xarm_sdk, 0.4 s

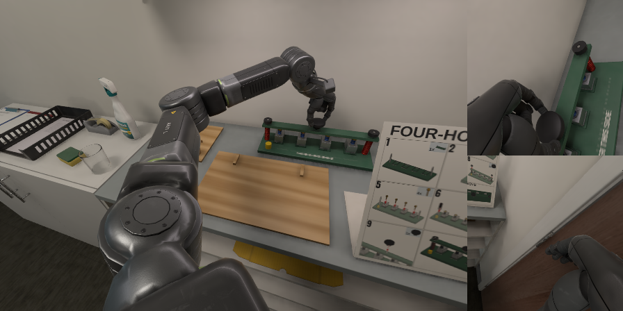R 348 -363 311, 0 0 -100, 100 0 0, 96, tips 15 -12 123, 21 106 124, 4 106 125, -13 107 122, -28 104 102. L 561 471 121, 1 0 -100, -100 4 -1, 25, tips 15 -20 124, 15 -75 125, 6 -45 62, -10 -43 56, -22 -42 51. Base. Head 62 39. Camera 71 76 497, 31 69 -66, 88 -47 -7
right.set_servo_cartesian([348.3, -362.8, 311.3, -179.9, 0.0, 90.0])
right.set_gripper_position(850)
right.move_thumb(15.0, -12.0, 123.1)
right.move_index(21.1, 105.6, 124.2)
right.move_middle(4.0, 106.2, 125.3)
right.move_ring(-12.5, 106.7, 121.6)
right.move_little(-28.2, 104.4, 102.2)
left.set_servo_cartesian([561.3, 471.3, 121.2, -179.2, 0.3, -92.3])
left.set_gripper_position(221)
left.move_thumb(15.0, -20.3, 124.0)
left.move_index(15.0, -75.4, 125.4)
left.move_middle(6.2, -45.1, 62.2)
left.move_ring(-10.4, -43.3, 55.6)
left.move_little(-22.0, -41.8, 51.2)
base.move(0.0, 0.0, 0.0)
head.move(62.2, 39.2)

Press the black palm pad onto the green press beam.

right.set_servo_cartesian([348.2, -362.8, 311.3, -179.9, 0.0, 90.0])
left.set_servo_cartesian([563.5, 469.1, 121.2, -179.3, 0.3, -92.3])
left.set_gripper_position(88)
left.move_thumb(16.2, -37.4, 121.0)
left.move_index(16.9, -58.0, 122.1)
left.move_middle(6.2, -44.3, 62.9)
left.move_ring(-10.6, -43.7, 55.3)
left.move_little(-21.3, -40.9, 52.0)
base.move(0.1, 0.0, 0.0)
head.move(62.0, 39.1)
